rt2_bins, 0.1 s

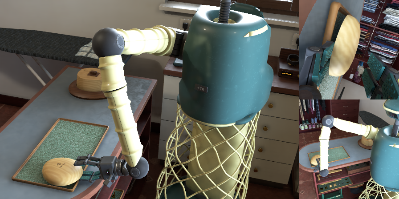R 704 -254 857, 34 -91 -23, 8 -21 97, 61. Base. Camera 1674 599 1917, -75 -43 -50, -53 85 5

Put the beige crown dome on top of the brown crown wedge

0 130 122 128 128 128 128 116 128 128 128
